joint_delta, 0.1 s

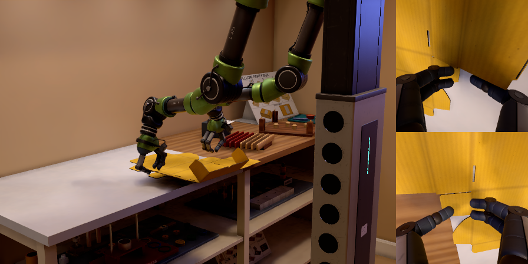R joints -13 12 68 -31 -86 -71, 535 -157 39, 7 15 -99, 1 99 15, 26, tips 0 -22 130, 12 21 130, -12 21 131. L joints -7 16 63 -27 -80 -78, 557 175 31, 5 -24 -97, 3 97 -24, 26, tips 0 22 130, 12 -21 131, -12 -21 131. Torso joints 779. Base. Camera -718 1454 563, 62 -75 -21, -77 -63 -1

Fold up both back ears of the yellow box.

R533520448491545492501t500500500i500500500m500500500 L458507475444488559501t500500500i500500500m500500500 B500500500
